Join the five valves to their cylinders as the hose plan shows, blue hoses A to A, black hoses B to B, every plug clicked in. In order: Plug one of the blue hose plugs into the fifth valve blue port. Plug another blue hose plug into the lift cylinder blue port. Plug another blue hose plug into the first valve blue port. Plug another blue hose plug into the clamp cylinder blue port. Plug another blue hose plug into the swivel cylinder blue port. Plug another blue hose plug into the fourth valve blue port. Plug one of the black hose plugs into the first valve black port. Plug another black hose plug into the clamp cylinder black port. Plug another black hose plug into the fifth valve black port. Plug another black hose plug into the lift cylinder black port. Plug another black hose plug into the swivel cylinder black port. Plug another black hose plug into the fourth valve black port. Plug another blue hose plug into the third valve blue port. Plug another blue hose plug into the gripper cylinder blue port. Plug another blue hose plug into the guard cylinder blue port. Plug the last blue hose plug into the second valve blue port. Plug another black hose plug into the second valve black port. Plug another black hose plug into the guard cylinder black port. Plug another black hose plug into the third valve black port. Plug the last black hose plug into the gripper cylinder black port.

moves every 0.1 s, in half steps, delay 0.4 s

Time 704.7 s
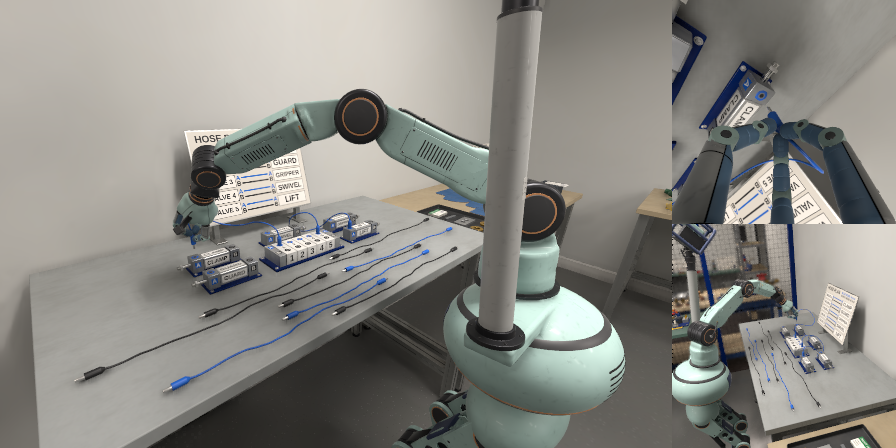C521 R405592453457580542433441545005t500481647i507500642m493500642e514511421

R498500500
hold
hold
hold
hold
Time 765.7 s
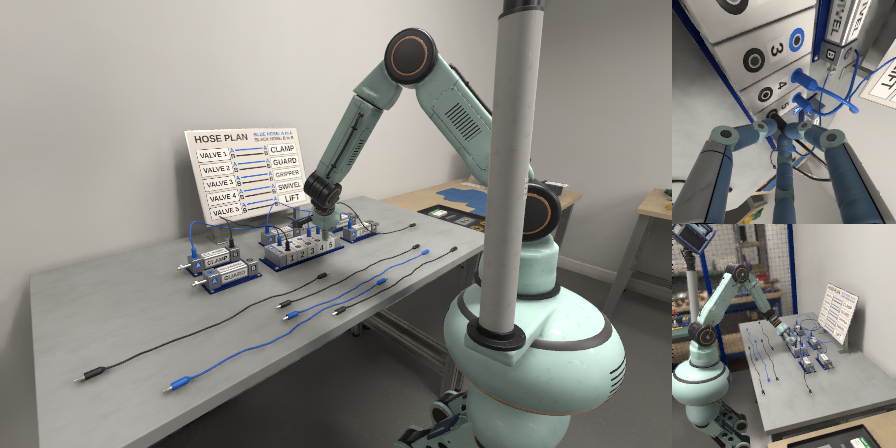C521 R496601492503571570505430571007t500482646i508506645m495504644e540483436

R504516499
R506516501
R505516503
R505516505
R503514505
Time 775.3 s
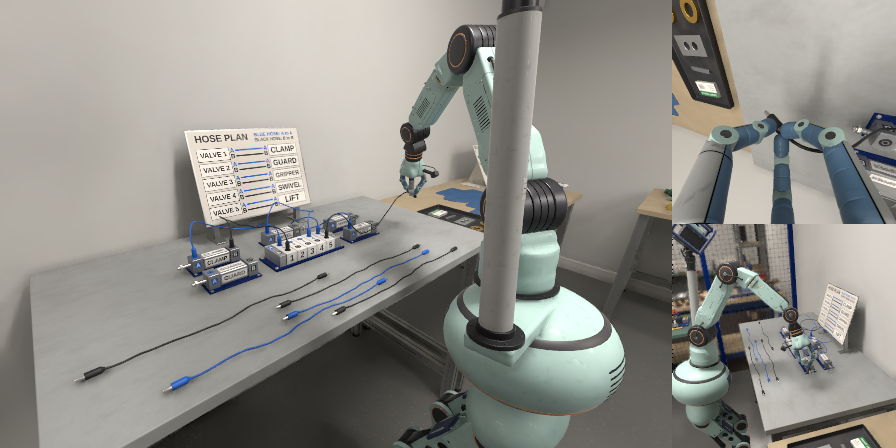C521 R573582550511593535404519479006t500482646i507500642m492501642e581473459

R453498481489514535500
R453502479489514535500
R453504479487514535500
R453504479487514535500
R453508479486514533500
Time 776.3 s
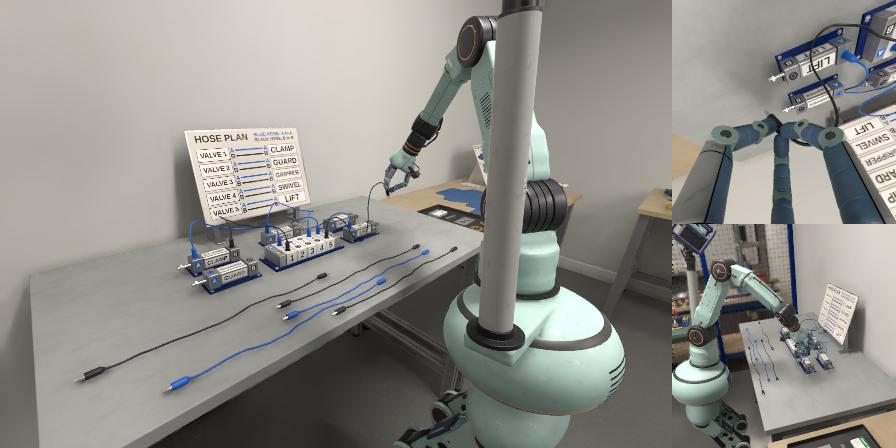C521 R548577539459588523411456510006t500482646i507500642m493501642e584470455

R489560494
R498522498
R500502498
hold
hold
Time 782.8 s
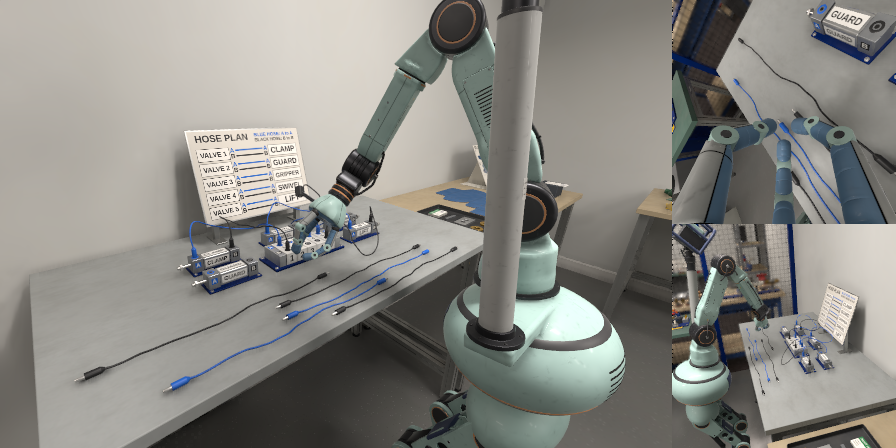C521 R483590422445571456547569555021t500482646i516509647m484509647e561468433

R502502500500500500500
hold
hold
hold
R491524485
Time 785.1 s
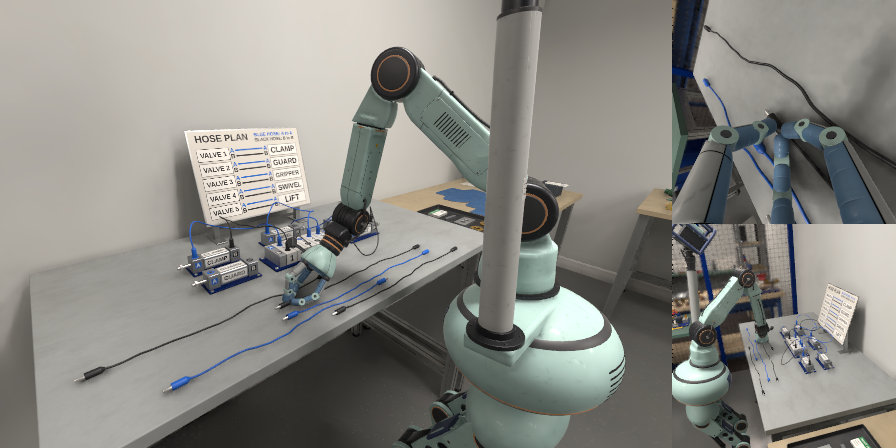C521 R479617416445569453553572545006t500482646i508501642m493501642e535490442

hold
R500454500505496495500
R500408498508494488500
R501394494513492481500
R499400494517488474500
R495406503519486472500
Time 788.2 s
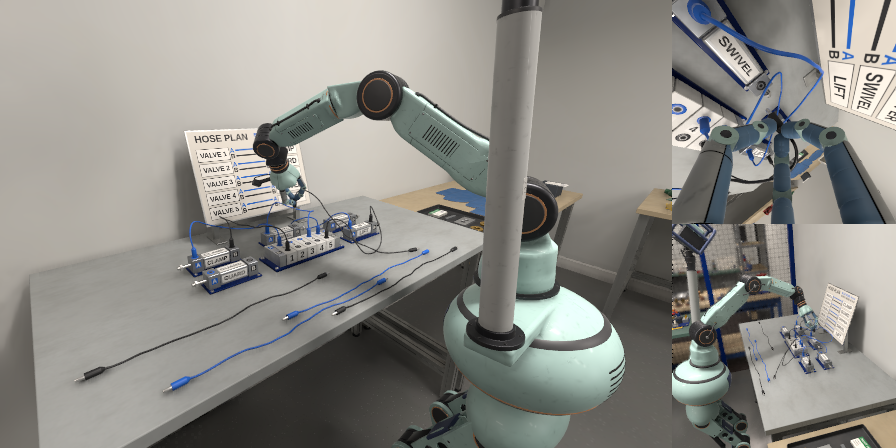C521 R467584516521580557526439575006t500482646i508501642m493501642e527502447

hold
hold
hold
R496508499501504496500
R493516497502508491500
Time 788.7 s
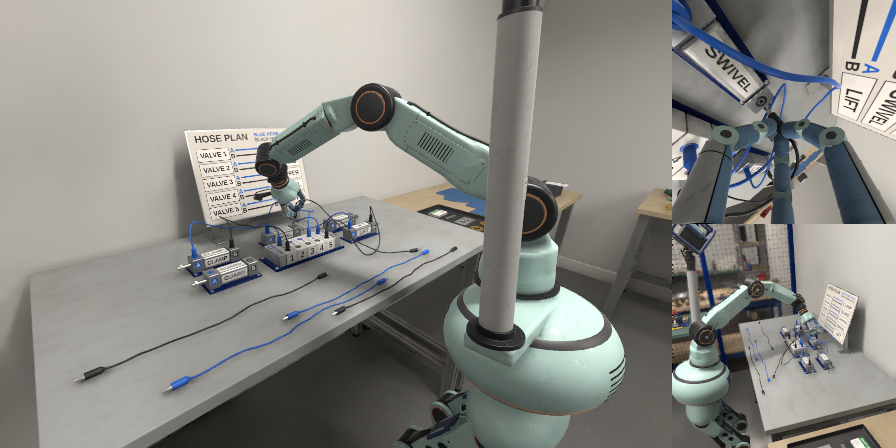C521 R467593518521577560524437573006t500482646i508501642m493501642e525507448

R493516497502506491500
hold
hold
hold
hold
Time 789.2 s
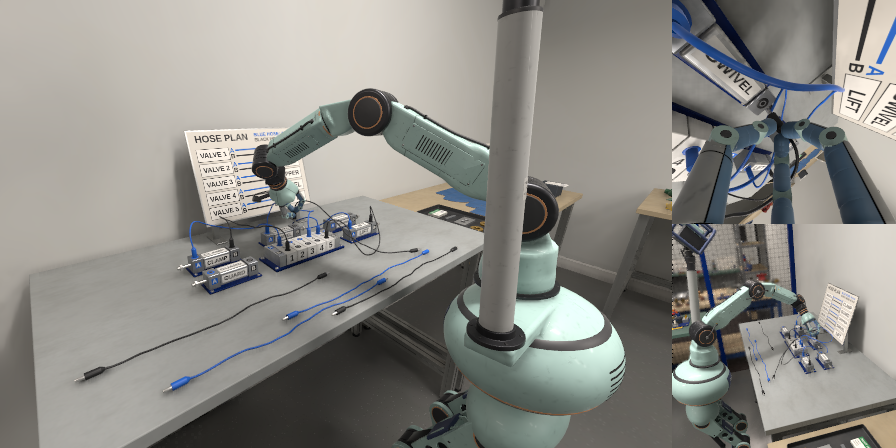C521 R466594518525576560524435572006t500482646i508501642m493501642e523510448

R493502497
R491504494498500500500
R500510498
R511514506
R509516506
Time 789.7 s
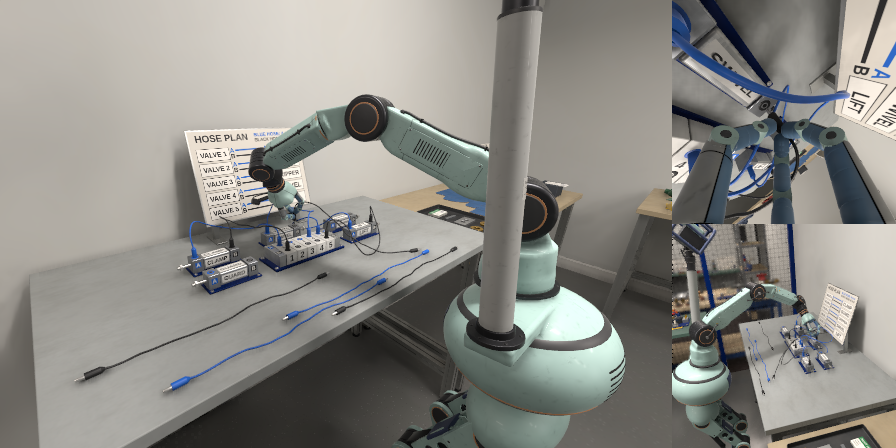C521 R466595518527575560524434572006t500482646i508501642m493501642e522512448

R500516502
R498522498
R499526496
R499526496i491497495m509496495
R501528496i491495494
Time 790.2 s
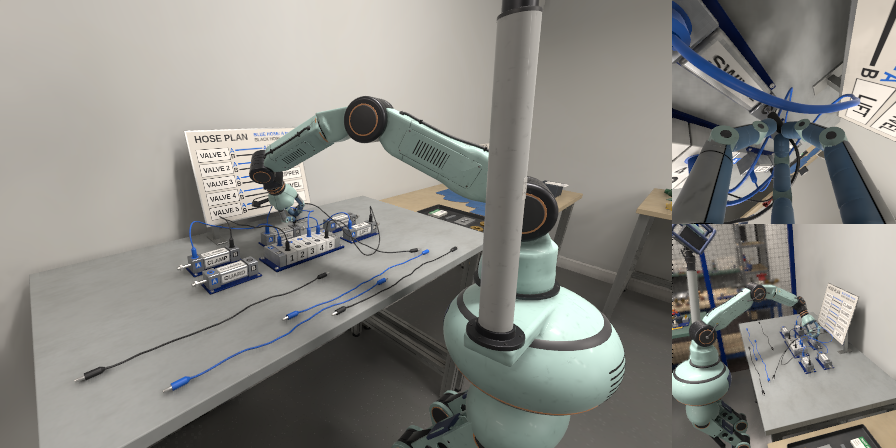C521 R466598518526576560524435572006t500482646i508501642m493501642e521513449

R502528498
R500522498
hold
R502514502
R503506504
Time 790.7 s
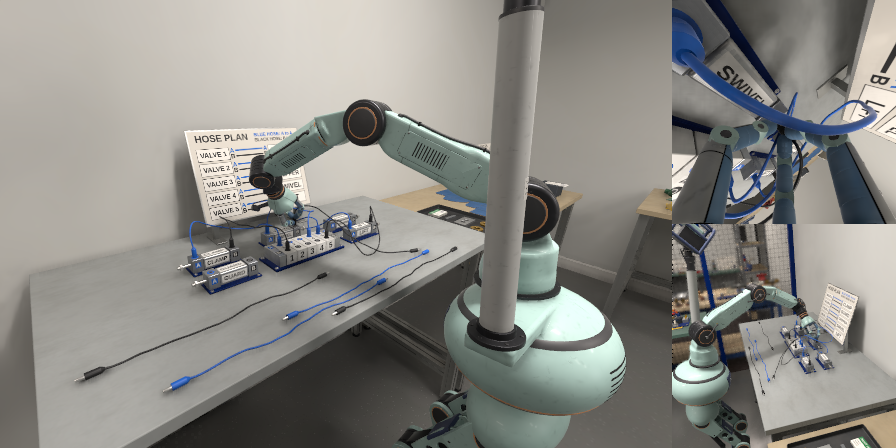C521 R466601517526576560524435572008t500482646i508505643m493504642e520515448

R504496507498500500500
R502492508
R501492504i489496494m509496495
R500494502i488499494m511498494
Ri487499494m512499494
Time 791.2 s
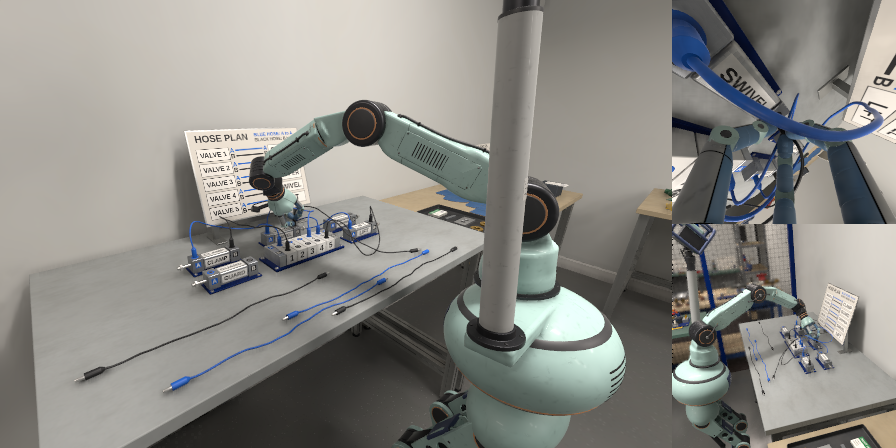C521 R466601517526575560524434572008t500482646i509505643m494505642e521515448

R500496500i487499493m513498493
Ri486499493
Ri506508504m494507503
Ri511511505m486513506
R499494496i512512505m485514506
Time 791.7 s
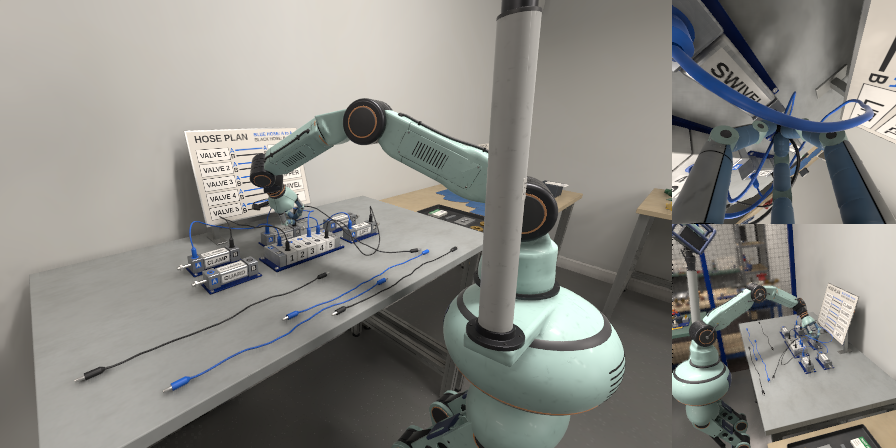C521 R466600518526576560524435572005t500482647i508500642m494500641e521514449

R491464477i507507503
R484430460500498498500i500501500m498501500
R489406465496492493500i498498499m502497499
R505406483491486484500m503497499
R540424496485478474500i499499500
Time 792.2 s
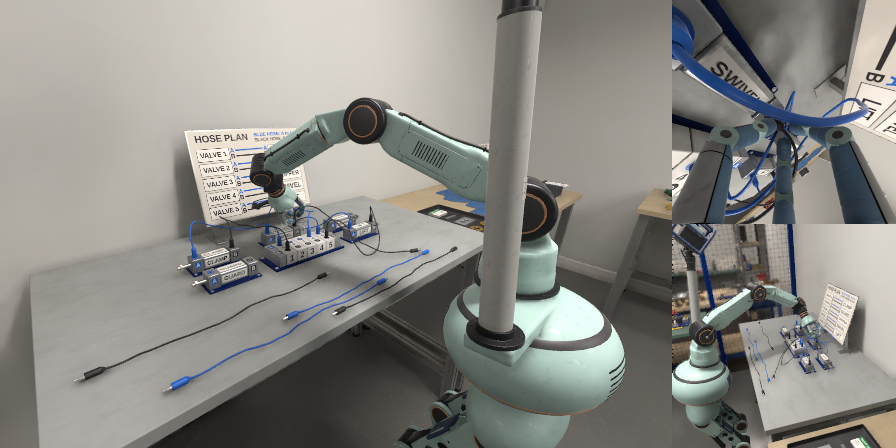C521 R466599518526576560524435572021t500482647i516509646m484510646e521514449

R572448502481470467500
R595472504478466462500m501499500
R601490506476466460500
R603498506474464460500
R605500506472464461500
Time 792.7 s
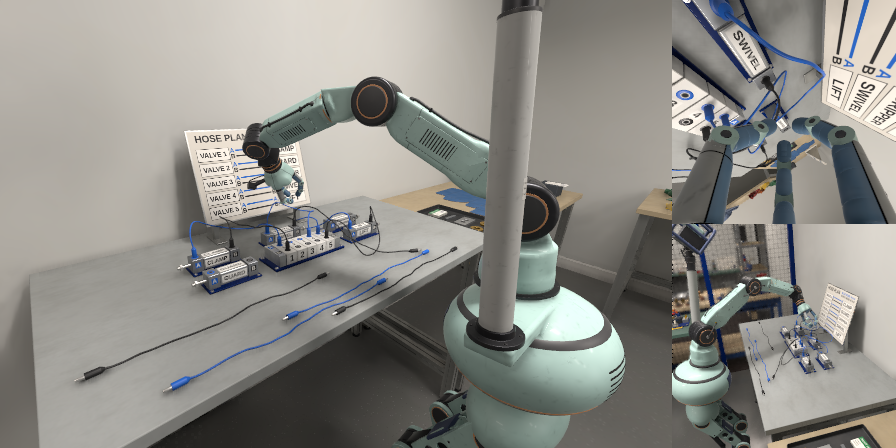C521 R467578512528576558509438578022t500482646i517509647m483510647e526502444

R605500506472464461500
R605502506470464463500
R605502506470464463500
R605502506470464463500
R605500506468464463500
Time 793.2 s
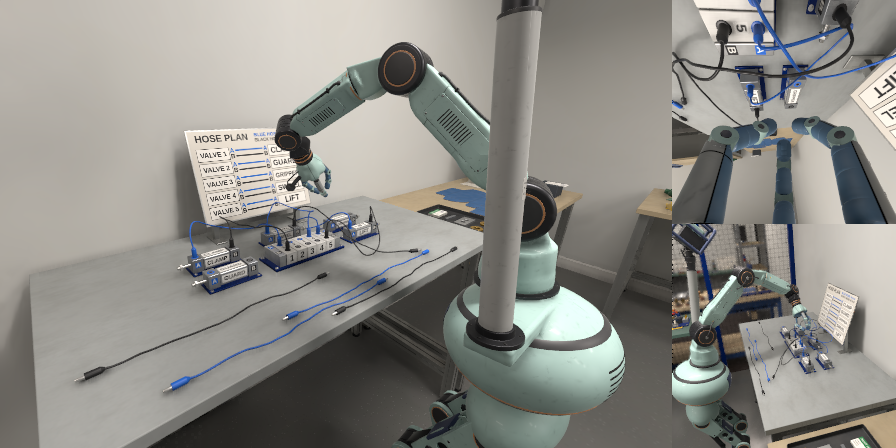C521 R494574513537577552462461584021t500482646i516510647m484509647e540486444

R605500506467464466500
R605500506467464466500
R603502506465466466500
R603500504465466468500
R603502504465464468500
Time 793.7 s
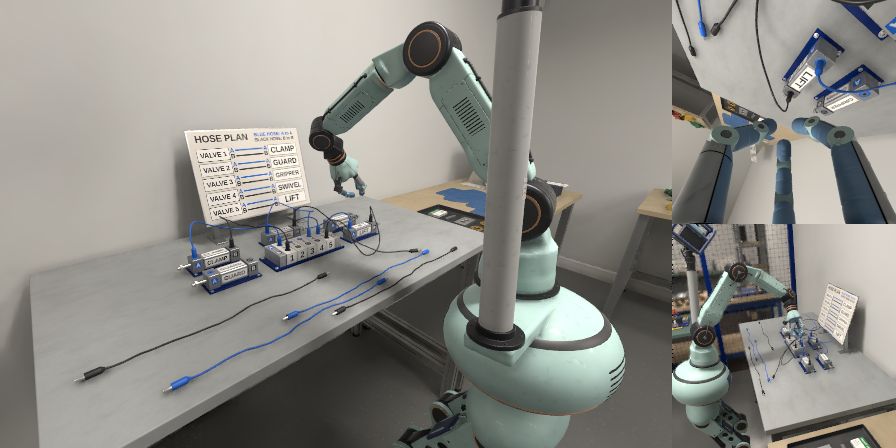C521 R523574514546576545428502570021t500482646i516510647m484509647e553477445

R601506504463466469500
R595510506466468470500
R560510504478480482500
hold
hold
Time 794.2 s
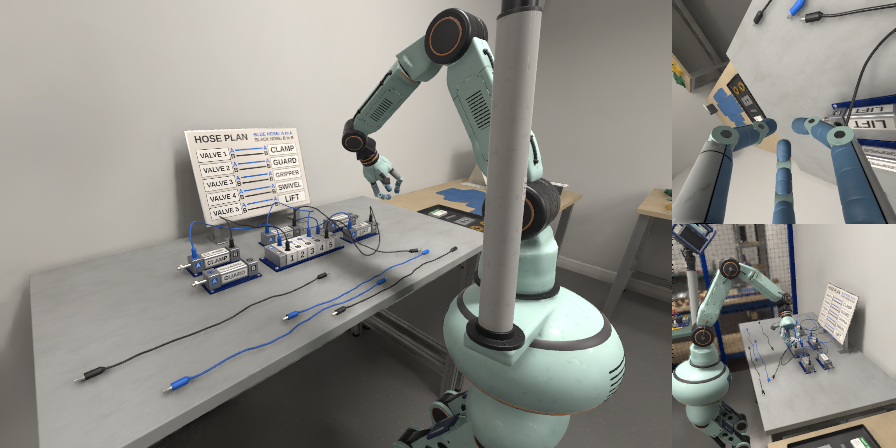C521 R549574515554575539417539539021t500482646i516510647m484509647e564471444

hold
hold
R500500500 B499504500
B496511500
B494518500
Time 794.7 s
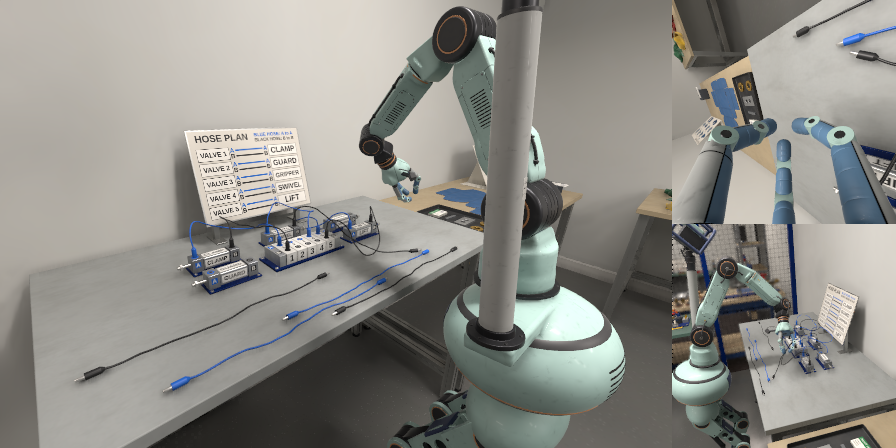C521 R565575516559573534420558513021t500482646i516510647m484509647e568470445

B492524499
B490529499
B489532499
B489533500
B490532500
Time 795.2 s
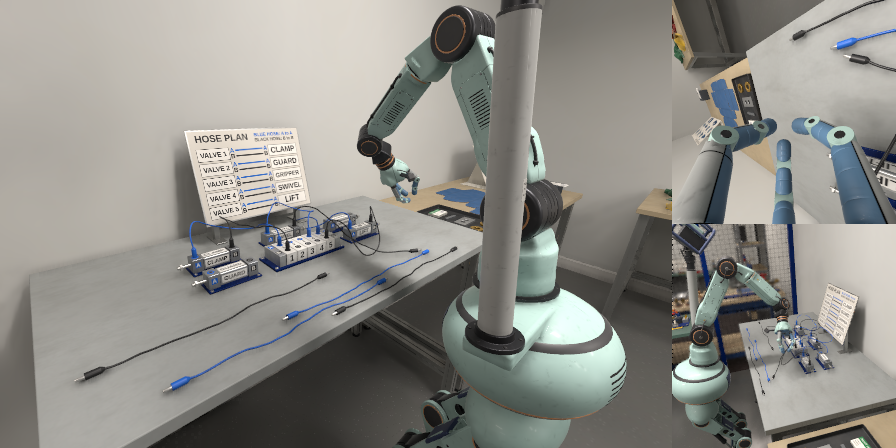C521 R563575512559573534420558514021t500482646i516510647m484509647e566470442

B490530499
B491526499
B493521499
B495514500
B498507500
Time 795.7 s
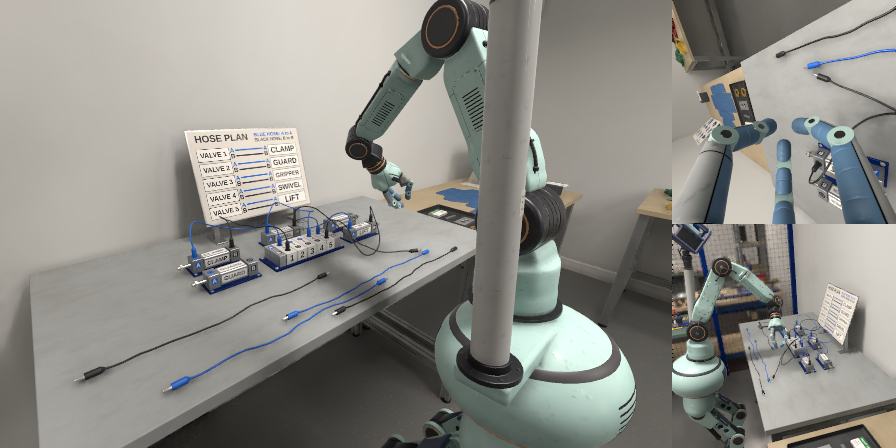C521 R555575498559573534420559514021t500482646i516510647m484509647e557470426

hold
hold
hold
hold
R514528499493492493500
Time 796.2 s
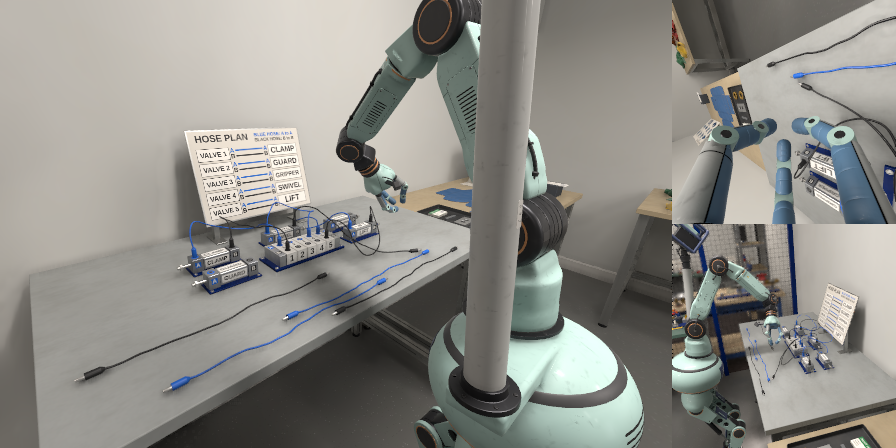C521 R549575487559573534420559514021t500482646i516510647m484509647e551470417

R529558500483484487500
R531570502479482486500
R527568501479482486500
R520568500479480486500
R515570501479482486500
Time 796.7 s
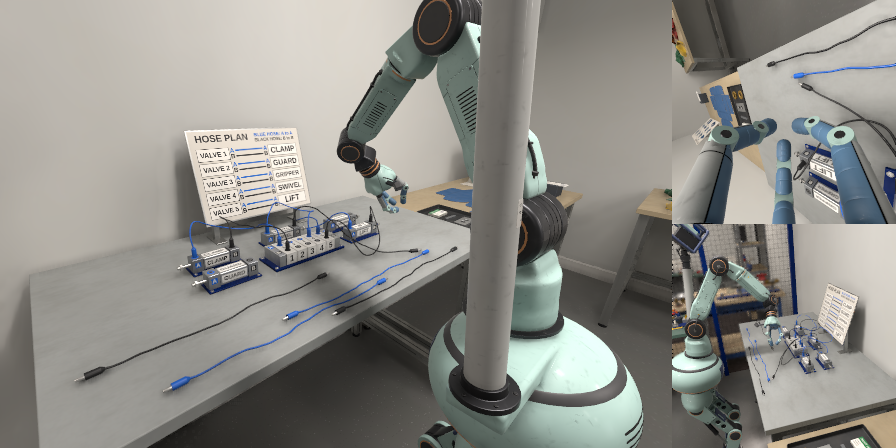C521 R550577487560572534421560511021t500482646i516510647m484509647e551471418

R508572500479482486500
R504570501479484488500
R502544500489490494500
R502514500496496499500
R500500498
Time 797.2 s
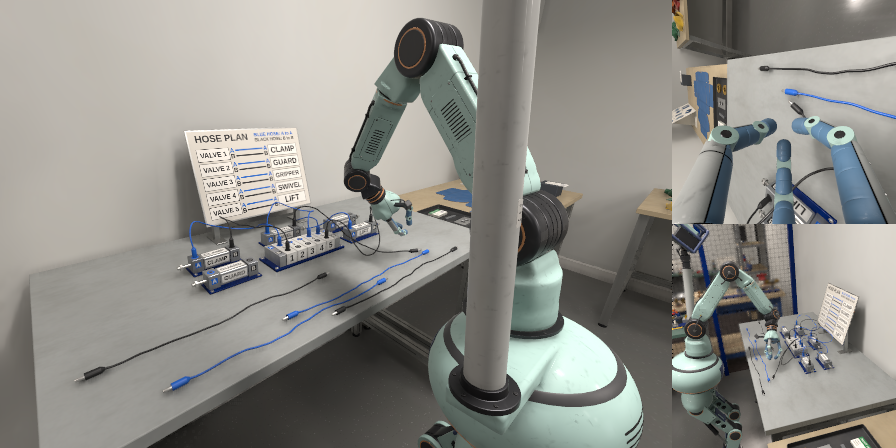C521 R557596488564570530430570485021t500482646i516510647m484509647e545480430

hold
hold
hold
R518526521500514500500
R534550538500524500500
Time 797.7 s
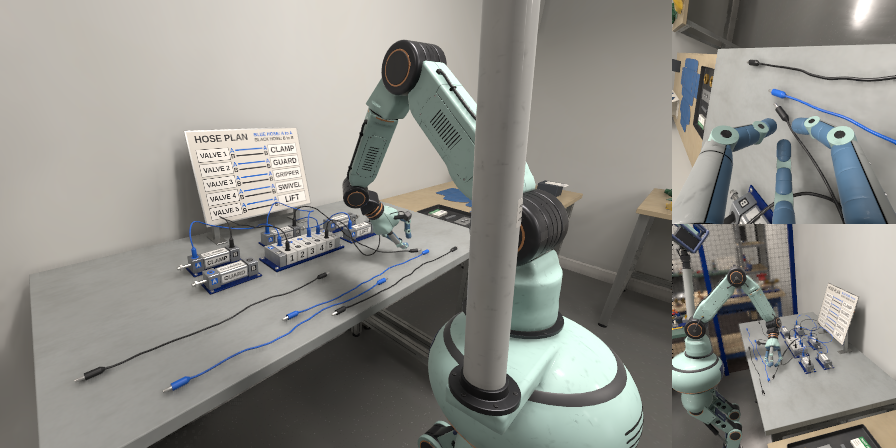C521 R558606488566569528436572472021t500482646i516510647m484509647e541487435

R533554532500518500500
R521540512
R510524500
R504512499
Rm500505501
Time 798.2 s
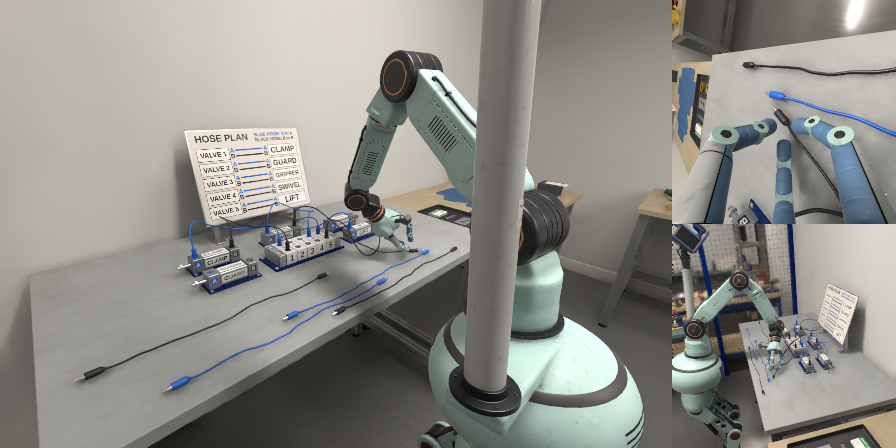C521 R561611491569569522434572478021t500482646i516510647m484509647e541492441

R502508502500500500500i502506502m499506502
Ri502507502m499507502
hold
Ri489498499m511498499
Ri481494489m519494489
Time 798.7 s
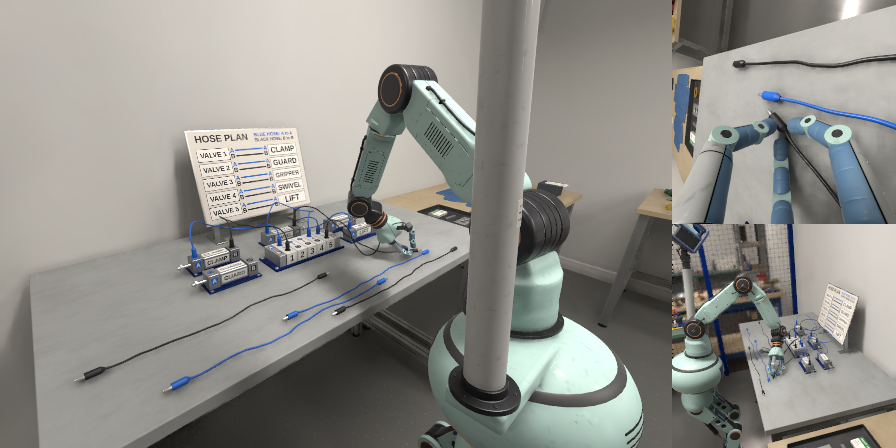C521 R564616493569569520433572480017t500482646i515504645m485504645e541496445

Ri483495490m517495490
Ri492498495m507499495
Rm507500497
hold
Rt500501500
hold
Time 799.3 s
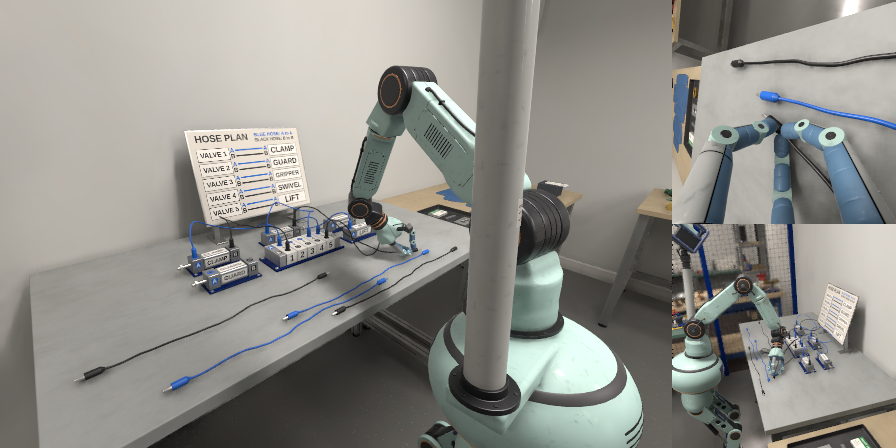C521 R564618493569569520433572480006t500482646i507500642m493501642e540497445

hold
hold
R500454500501502506500
R502410500501504514500
R504394497501504524500i491498496m509499496
R504398499500506531500i489497494m511498494
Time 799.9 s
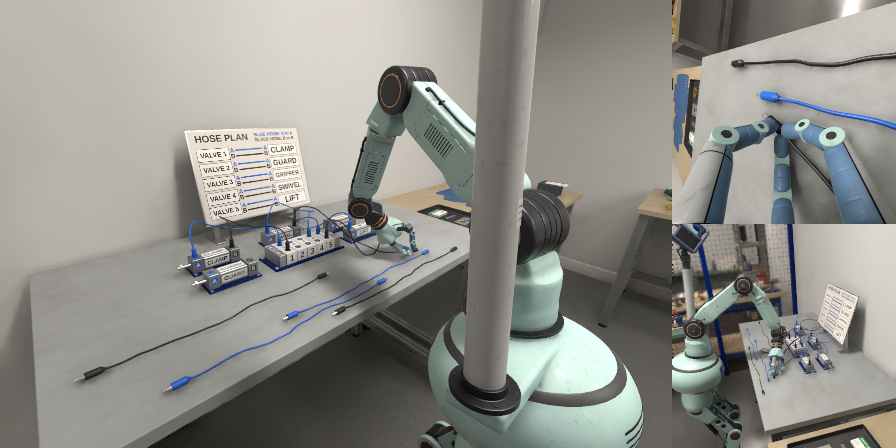C521 R564617493569569520433572480006t500482647i507501642m493501642e540497445

R502402502501508535500i488497493m512497493
R500404502501510535500i487496493m513496493
R496406499499510535500i486496492m514496492
R485408499499510537500
R463420499497510537500
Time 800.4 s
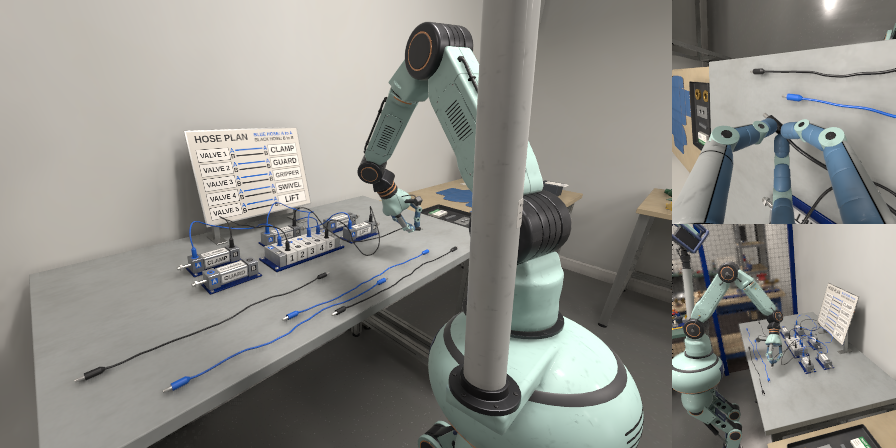C521 R564594493555582519420558484005t500482647i507501642m493501642e551479433

R440438498497510535500
R424460497497510535500
R413480495495510536500
R409494496493510536500
R409502496493510536500
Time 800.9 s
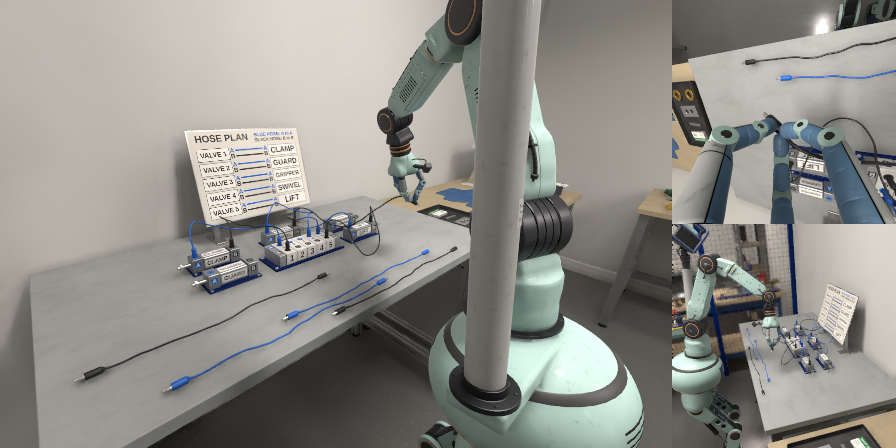C521 R558571492526595515404527492005t500482647i507500642m493500642e564465415

R409502496493510536500
R407502494493510536500
R407504494493510536500
R409504494491510536500
R409506494489510537500
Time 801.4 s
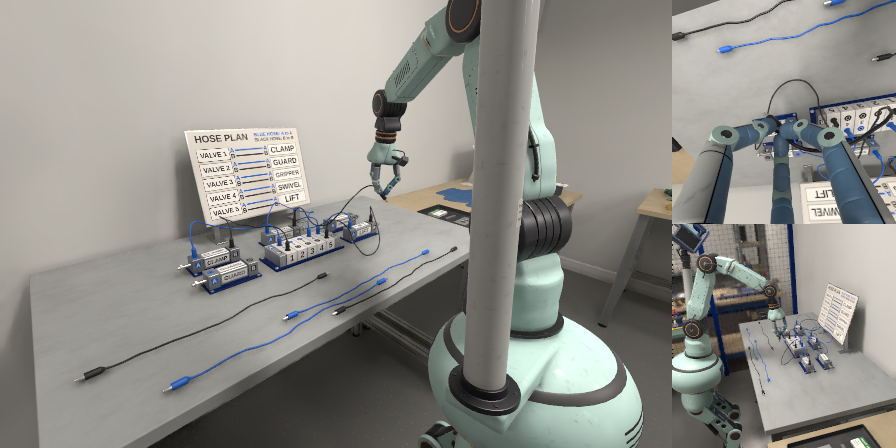C521 R533567491495599509400495501005t500482647i507500642m493500642e564465413

R409510494489510537500
R411520495489510537500
R417538494489510537500
R436564494488508533500
R455586497489508529500
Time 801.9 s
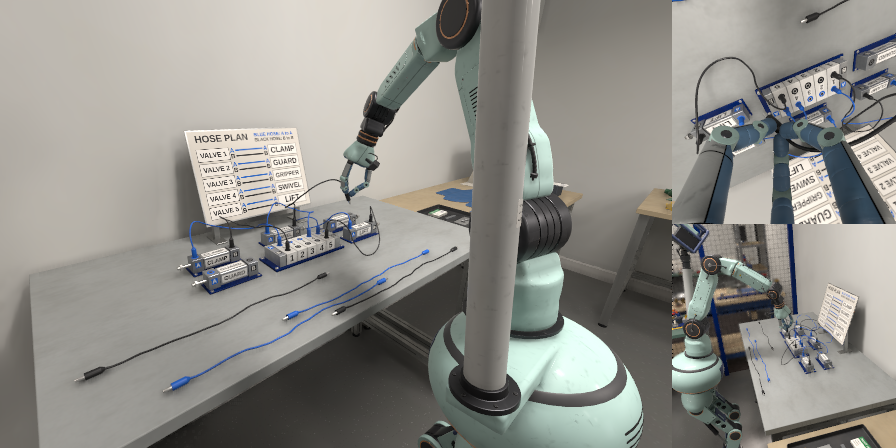C521 R508567489464593504407464512005t500482647i507500642m493500642e561467417

R475602499492506522500
R494602499496502513500
R502568498
hold
hold
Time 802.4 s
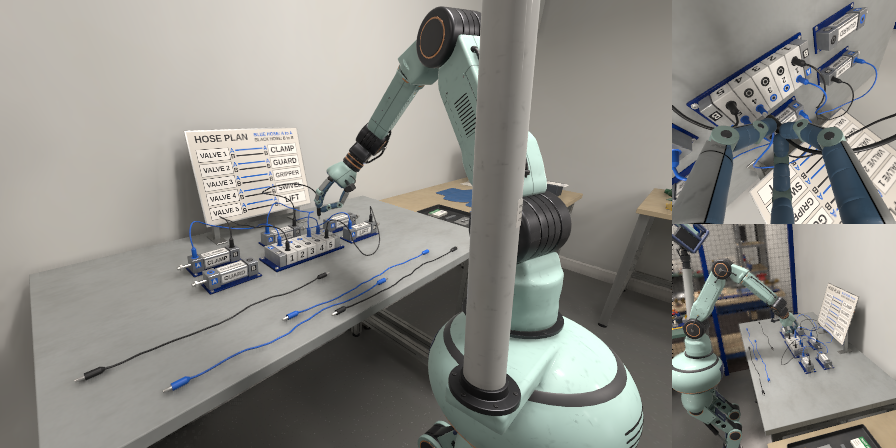C521 R489581488439579499423441524005t500482647i507499642m493500642e556474427

R500502498
hold
hold
hold
hold
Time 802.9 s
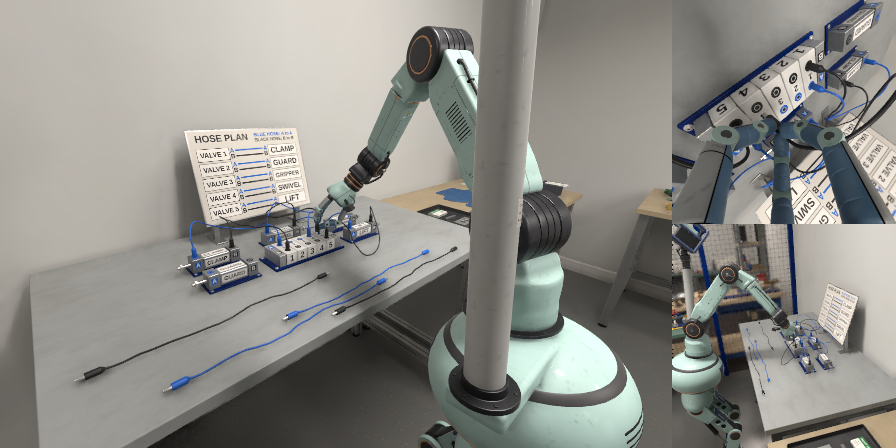C521 R489592488436577499425438524005t500482647i507499642m493500642e553480435

hold
R505512497
R511522494498502502500
R504522499
R495518507
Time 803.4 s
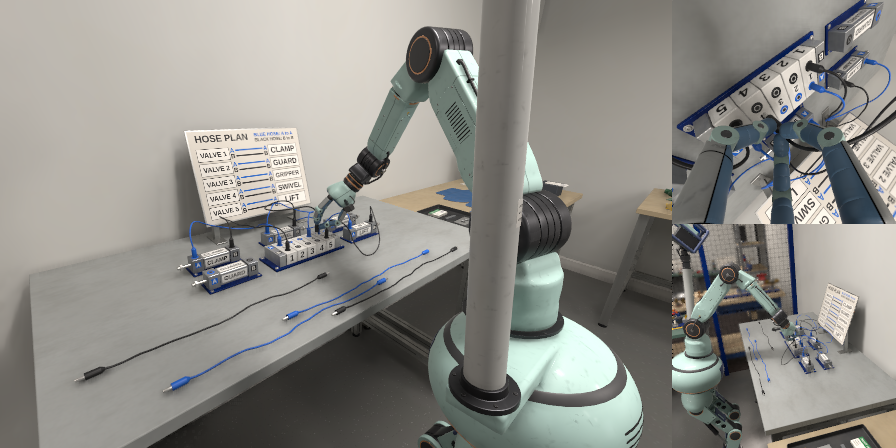C521 R489593488436577499425438524005t500482647i507499642m493500642e553480435

R495518505
R498518500
R502520498
R502524500
R502526500i485496491m514495491
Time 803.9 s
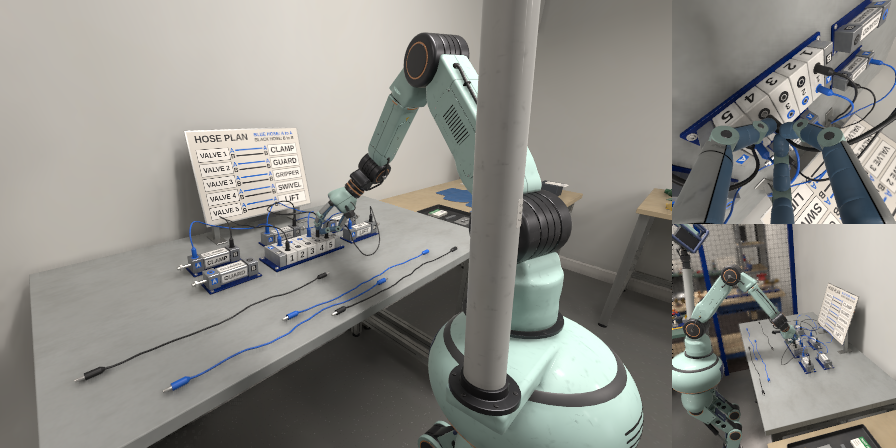C521 R490597488435576499426438526005t500482647i507500642m493500642e552482438

R502530498i485494491
R502528498i485494491m514494491
R501526496
R501524496
R504524497
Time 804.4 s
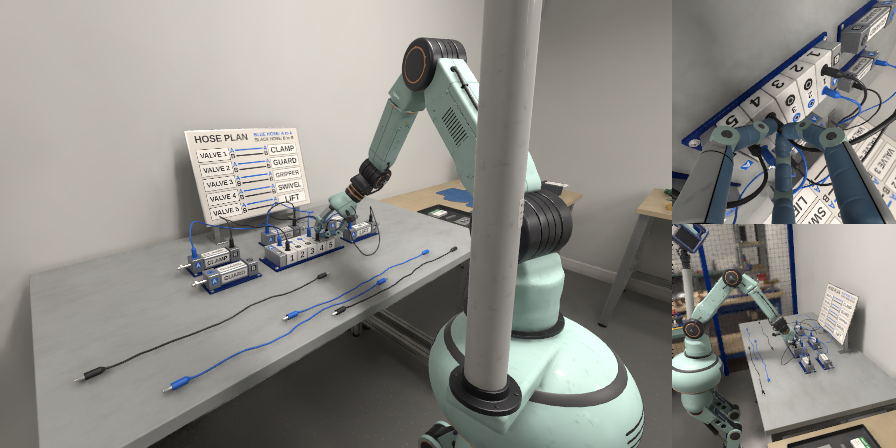C521 R490601488435576499426437525006t500482647i508502643m494503642e551484440

R502522502
R501522504
R497520505
R495520505
R495518503499500496500
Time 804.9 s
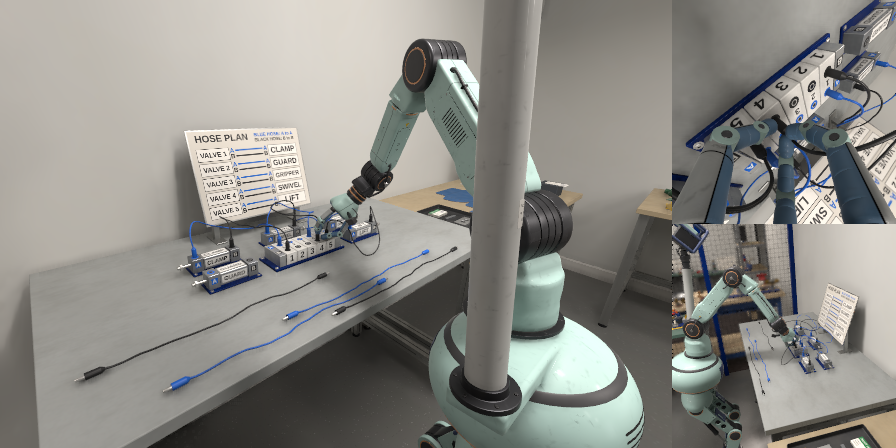C521 R491602488434575499427437525009t500483646i508507643m494507643e552485440

R494516499
R494506499
R494496499
R494492501
R496492501i485496492m515496491
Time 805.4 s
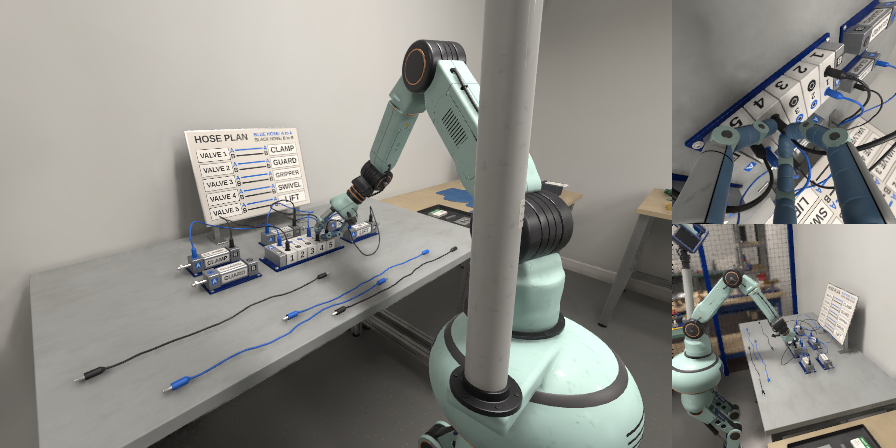C521 R491601488435576499427437525008t500483646i509505643m494506643e552485440

hold
R500496500m515499492
Rm516499491
Ri485499492
Rt500500499i504506502m496507502
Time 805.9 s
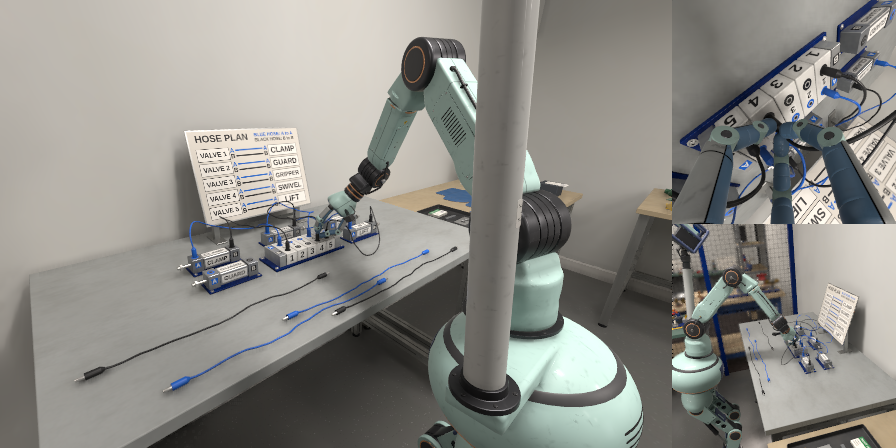C521 R490600488436577499426438525005t500482647i507499642m494500642e551484439

R500500500i513512506m487512506
R504494499i514515505m485514506
R524462499
R545424499498502500500i501502500m498501500
R536406489485510499500t500500501i497497499m503497499
R517408474473520497500
